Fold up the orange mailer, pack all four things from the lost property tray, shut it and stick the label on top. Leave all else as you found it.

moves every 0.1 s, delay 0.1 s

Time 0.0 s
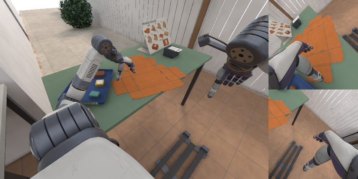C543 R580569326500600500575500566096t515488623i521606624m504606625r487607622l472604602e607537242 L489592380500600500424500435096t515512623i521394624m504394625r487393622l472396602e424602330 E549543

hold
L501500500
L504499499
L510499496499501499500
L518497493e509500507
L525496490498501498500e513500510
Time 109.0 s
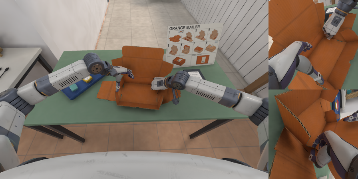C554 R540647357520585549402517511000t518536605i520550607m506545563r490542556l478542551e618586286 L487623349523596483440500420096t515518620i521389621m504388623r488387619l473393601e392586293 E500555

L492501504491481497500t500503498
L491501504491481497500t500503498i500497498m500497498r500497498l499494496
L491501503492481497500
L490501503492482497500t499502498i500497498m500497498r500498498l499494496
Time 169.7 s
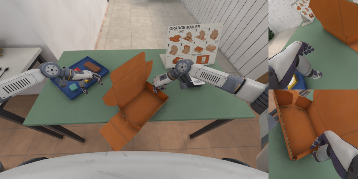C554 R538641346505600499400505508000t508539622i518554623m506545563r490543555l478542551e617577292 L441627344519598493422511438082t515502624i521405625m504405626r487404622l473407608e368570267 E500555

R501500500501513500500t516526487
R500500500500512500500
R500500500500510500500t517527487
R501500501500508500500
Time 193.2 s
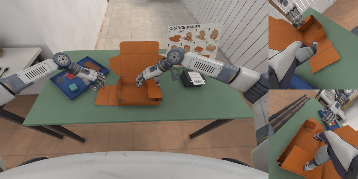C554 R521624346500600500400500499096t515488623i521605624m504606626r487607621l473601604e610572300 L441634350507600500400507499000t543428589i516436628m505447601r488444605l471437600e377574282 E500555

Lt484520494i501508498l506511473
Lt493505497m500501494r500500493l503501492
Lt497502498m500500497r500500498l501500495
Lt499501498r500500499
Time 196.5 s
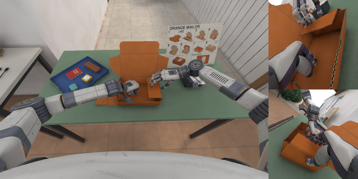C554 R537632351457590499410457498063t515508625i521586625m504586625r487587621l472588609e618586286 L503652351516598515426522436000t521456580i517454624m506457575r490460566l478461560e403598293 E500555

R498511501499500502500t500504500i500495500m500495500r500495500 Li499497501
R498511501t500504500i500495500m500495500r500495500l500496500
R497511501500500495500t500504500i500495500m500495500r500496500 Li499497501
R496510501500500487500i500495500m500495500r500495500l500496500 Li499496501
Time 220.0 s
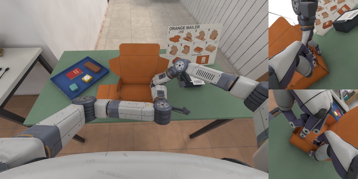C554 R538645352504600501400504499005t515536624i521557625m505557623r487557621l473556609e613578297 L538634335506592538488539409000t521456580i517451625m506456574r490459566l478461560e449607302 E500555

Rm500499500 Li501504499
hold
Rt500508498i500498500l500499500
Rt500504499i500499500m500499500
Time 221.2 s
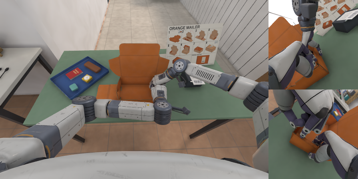C554 R538645352504600500400504499019t515530624i521563625m504563624r487565621l473566610e613578297 L538634335506592538488539409000t521456580i517452625m506456574r490459566l478461560e449607301 E500555

R501482502500500502500
R502473502500500503500t500496500i500504500m500504500r500504500l500503500 Li501503499
R502471501500500503500
R503473501500502507500t501496500i500503500m500504500r500504500l500503500
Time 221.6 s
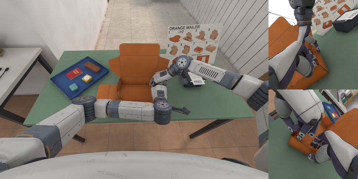C554 R538637352501600501400501499027t514526624i521568625m504568625r487569621l473570610e615575296 L538634335506592538488539409000t521456580i517452625m506456574r490459566l478461560e449607301 E500555

R505476502500505512500i500503500l500503500 Li500503499
R508479503500507516500t500497500i500503500m500503500r500503500l500503500 Li500502499
R508481503500508518500t500498500
R506487503500506514500
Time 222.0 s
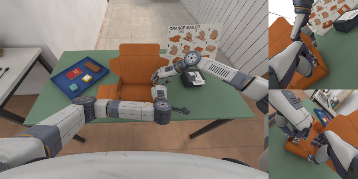C554 R539628352485599501401485505034t515523624i521571625m504571625r487572621l473574610e619575291 L538634335506592538488539408000t521456580i517452624m506456574r490459566l478461560e449607301 E500555

R503495502 Li500503499
hold
Li500502499
Li500501500
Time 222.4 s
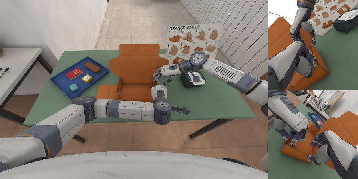C554 R540626353476597502403476509035t515522624i521572625m504572625r487573621l473574610e622576287 L538634335506592538489539408000t521456580i517453624m506456574r490459566l478461560e449607301 E500555

L500511500i500502499
hold
Li500501499
R501502502
Li500501499
hold
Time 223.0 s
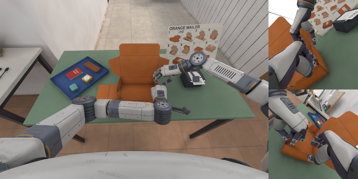C554 R540626353476597502403476509035t515522624i521572625m504572625r487573621l473574610e622577287 L538634335505592538489539408000t521456580i517453624m506456574r490459566l478461560e449607301 E500555

hold
Rt501500500i500502501
Rt520510500i501516501m499508503r500502501 Li500501499
Rt544530490i502537495m499527504r499514502l498507499 Li500500499
Rt549549474i504556480m500558493r498539498l493521496
Rt528560459i504550474m501567476r497554487l490535487 Li500499500
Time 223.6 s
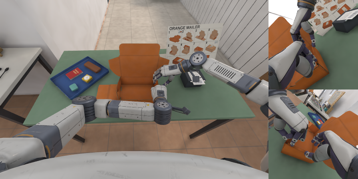C554 R540626353476597502403476509041t550540620i523600623m503592629r487583623l472579609e622577287 L538634335505592538489539408000t521456580i517453624m506456574r490459566l478461560e449607301 E500555

Rt500553459i503527483m501542480r496552476l491535482
Rt486544467i501510492m500516488l494525482 Li500498500
R492494498499500502500t487532477i500504496m500507494r499508493l498508494
Rt486520489i495489510m500493506r500495504l500501498 Lm499500501
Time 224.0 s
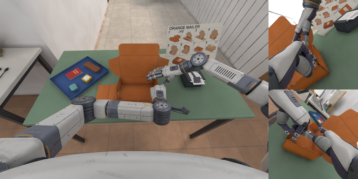C554 R543628353478597503403477507052t576576592i526639601m504647608r482642601l461619590e622577286 L536633335506592539491540409000t521456580i518454624m507456574r490459566l478461560e447607300 E500555

R489490498t479508495i491458525m499448519r502469517l501488509 Li499496501
Rt470493498i492425525m500406498r505422507l507450513
Rt460481491i497424510m502414463r507410467l514427486 Li499495501
Rt457477483i500452499m503454451r505440450l514439459
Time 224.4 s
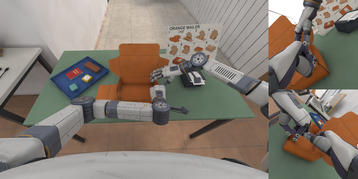C554 R541627352476597503403476506000t559565599i517582629m503569617r486578617l465581607e622577287 L537634336507592539491539408000t521456580i517453624m506455576r490459566l478461560e448607301 E500555

Rt476483485i501480496m502488470l513476460 Li499494501
Rt490489494l504498481 Lm500500499
Ri500497499m500500497r500500494l501500493 Li499495501
Rt497497499 Li499495501
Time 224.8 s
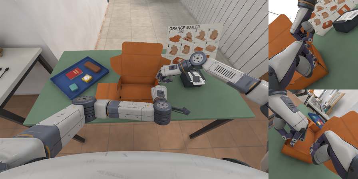C554 R540626353476597502403476509000t524547582i517549625m506544575r490540570l478539562e622577287 L538634335506592538489539408000t521456580i517450625m506456574r490459566l478461560e449607301 E500555

R500504502500501502500t497497499i500498500m500500499l500500498 Li499495501
R500510501500503505500t498498499i500499500e502504495
R500516500500504507500
R500518500500503507500
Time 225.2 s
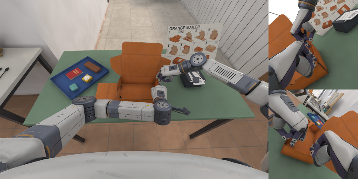C554 R540628353472596503405472511000t521544581i517547624m506544574r490540566l478539560e623578286 L538634335506592538488539408000t521456580i517450625m506456574r490459566l478461560e449607301 E500555

R500516501500502506500 Li499494501
R500512502
R500510501
R500509501
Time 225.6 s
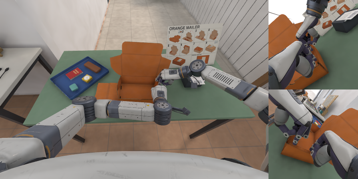C554 R539633352466594504407466513000t521544581i517548624m506544574r490540566l478539560e622582284 L538634335506592538488539408000t521456580i517450625m506456574r490459566l478461560e449607301 E500555

R501508501
R501506502
R502505502500500500500
hold
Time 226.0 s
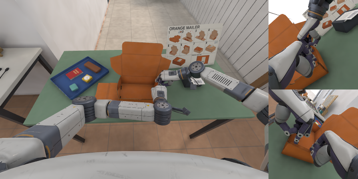C554 R539634353466594504407466513000t521544581i517549625m506544574r490540566l478539560e622583284 L538634335506592538488539408000t521456580i517449625m506456574r490459566l478461560e449607301 E500555

hold
hold
R501500502i500497499
R501496502
R503495502i501497499
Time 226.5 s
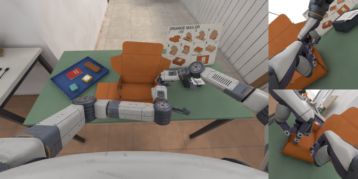C554 R539634352466594504407466513000t521544581i517549625m506544574r490540566l478539560e622582284 L538634335506592538488539408000t521456580i517449625m506456574r490459566l478461560e449607301 E500555

R505496502
R506500501
R505504501i499501500
R503507502
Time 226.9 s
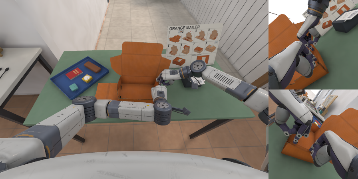C554 R541633352466594504407466513000t521544581i518546624m506544574r490540566l478539560e623582283 L538634335506592538488539408000t521456580i517450625m506456574r490459566l478461560e449607301 E500555

R501508502
R500507502i500501501 Li499494501
Ri500502501
hold
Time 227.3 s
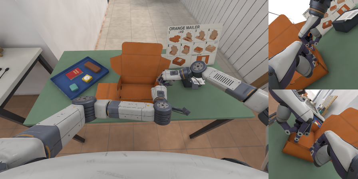C554 R541634353466594505407466513000t521544581i517547624m506544574r490540566l478539560e622583284 L538634335506592538488539408000t521456580i517449625m506456574r490459566l478461560e449607301 E500555

hold
hold
L499506503
L498502503
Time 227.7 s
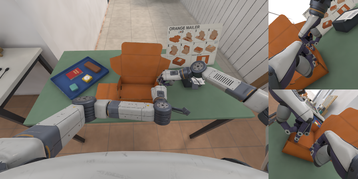C554 R541634353466594505407466513000t521544581i518547624m506544574r490540566l478539560e622583284 L538634335506592538488539408000t521456580i517449625m506456574r490459566l478461560e449607301 E500555

R499506501i499502500 L497497503
R498506501 L496491503
R497506501i499499500 L490482503498500500500
R497506501i499504501 L482476505496500498500i500502500e483491508
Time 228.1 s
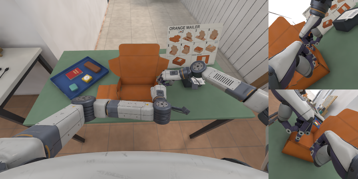C554 R540633352466594504407465513000t521544581i517549624m506544574r490540566l478539560e622582283 L536632335505593537488537408000t521456580i517448626m506456574r490459566l478461560e447606302 E500555

Ri499504501 L465480509491499496500i501503499e465492506
Ri499503501 L450486514487498494500i501503499e448494501
Ri499500500 L441490516484498492500e438495494
Ri499505501 L439491516484498491500i500501500e437492490
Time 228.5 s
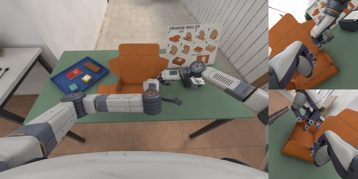C554 R540633352466594504407465513000t521544581i517548624m506544574r490540566l478539560e622582283 L521624338510596525492526404000t521456580i517451625m506456574r490459566l478461560e430603302 E500555

Ri499503501 L440492516484498491500e439489486
Ri499506502 L440492516483497491500e441487483
R499506500i500499500 L445492514484496490500e448488481
Ri499502501 L450493511485494489500e455489480
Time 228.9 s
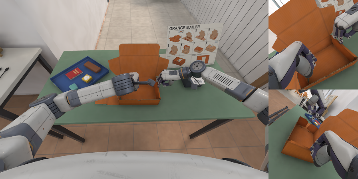C554 R540633352466594504407465513000t521544581i517548624m506544574r490540566l478539560e622583283 L499621343522598505497506400000t521456580i517452625m506456574r490459566l478461560e407599296 E500555

Ri500497499 L459494507487493488500
Ri500499500 L464494504488491486500
Ri500498499 L467495502488491485500
Ri500497499 L469496502489491486500
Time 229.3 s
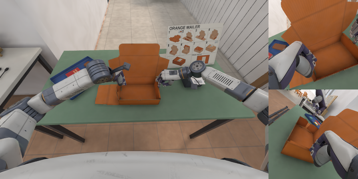C554 R539633352466594505407465513000t521544581i518545623m506544574r490540566l478539560e622582283 L484618344538592491506488401000t521456580i517452625m506456574r490459566l478461560e394596287 E500555

Ri500497498 L479497502492494491500
hold
Ri500497498
Ri500498499
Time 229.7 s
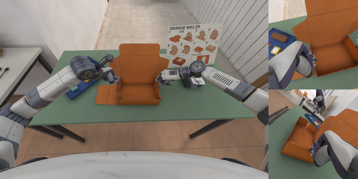C554 R539633353466594505407465513000t521544581i518545623m506544574r490540566l478539560e622582283 L478616344549586487511479403000t521456580i517452625m506456574r490459566l478461560e390595283 E500555

hold
hold
Ri500496499 Li500499500
Ri501495498 Lt499500510i498487503m500499505r500500501
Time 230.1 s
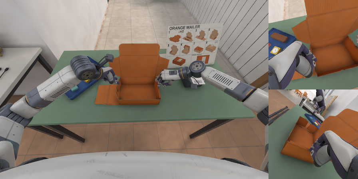C554 R539633352466594505407465513000t521544581i518545623m506544574r490540566l478539560e622582283 L478616344549586487511479403000t521456580i517452625m506456574r490459566l478461560e390595283 E500555

Ri501493497 Lt497513532i498459503m499488524r499499515l500501506
Ri502492496 Lt497541541i500434493m498454540r498475542l499493529
Lt497570520i504437483m498424528r498439545l495458544
Ri499502502 Lt497565495i503460481m499428506r499414518l492419520
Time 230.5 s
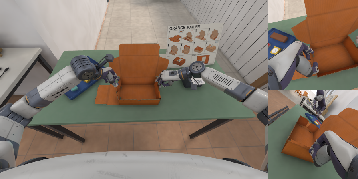C554 R540635352466594504407466513000t521544581i520537620m506544574r490540566l478539560e622583283 L478617344549586486511479403080t517496623i517390621m504411616r488434610l477451593e389595283 E500555

Ri498506503 Lt496539485i504481487l493425491
Ri498507503 Lt498514489i502492493
Ri499504501 Lt500504495r500492495
Ri499502501 Ll500496496
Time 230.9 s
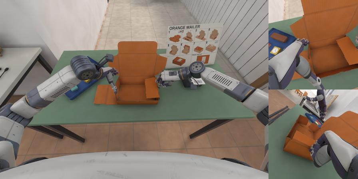C554 R539635352466594504407466513000t521543580i518544623m506544574r490540566l478539560e622583283 L478616344549586487511479403096t514536607i521371607m504370609r488371606l470377585e390595283 E500555

Ri499503501
Ri499503501 Ll500499499
Ri498505502
hold
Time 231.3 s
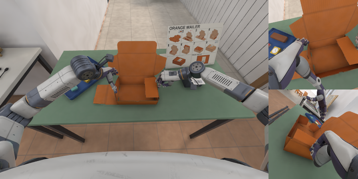C554 R539635352466594504407466513000t521544581i517548624m506544574r490540566l478539560e622583283 L478616344549586487511479403096t515536606i521371607m504370608r488370605l469375583e389595283 E500555

hold
hold
R503492500i500501500 L497508505499500500500t500498502i500501501m500501500r500504504l501503504
R504484501500498501500i500499500e503492501 L494515510498500500500t500493505i500504503m500503501r500506505l502505506
R498479502500492502500i500501500e497492509 L492520513497499500500t500496504i500504504m500505504
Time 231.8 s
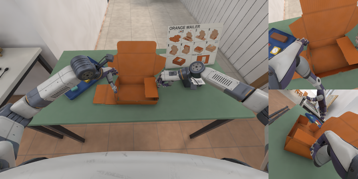C554 R540633352466594504407466513000t521544580i517547624m506544574r490540566l478539560e622582283 L477618345548586486511478403096t515535607i521371607m504370609r488372607l470377586e389595283 E500555

R490481502500486503500i500501500 L493518512t500497503r500505504l501504504
R489487501500488503500 L495512508t500499502i501503503m500504504l501503503
Ri500499500 Lt500498502i501504504m500504504
Ri500498500 L499501500500500500500t500498502i500504504m500504503
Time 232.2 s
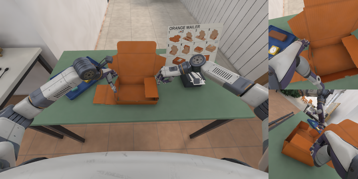C554 R537627352463593499407463500000t521544581i517548624m506544574r490540566l478539560e619581287 L475624348549586484512476404096t515530612i521376612m504376613r488378612l471382591e390596282 E500555

Ri500499500 Lt500497502i500502501m500501501
Ri500501500 Lt500489506i500507503m500504502
Lt500499500i500502501m500501500
Lt500495502i500504502m500503501
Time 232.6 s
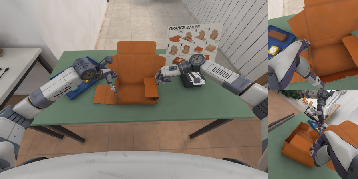C554 R537627352462593499407462500000t521544580i518546624m506544574r490540566l478539560e619581287 L474624349549586484512476404096t515523617i521382616m504380616r488378612l472382592e390596282 E500555

R499501500i500502501 Lt500505497i500497499m500499500
Ri500502501
hold
R500500500
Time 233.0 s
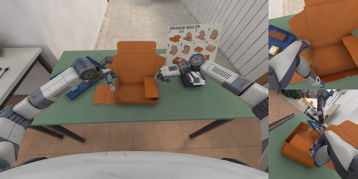C554 R537627352462593499407462500000t521544580i518547624m506544574r490540566l478539560e619581288 L474624349549586484512476404096t515526615i521380615m504380616r488378612l472382592e390596282 E500555

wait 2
Rt500500502i499503501m500500501
Rt499498518i499518504m499501512
Rt497481538i501538504m499510532
Rt495458539i505545500m499539545l501500500
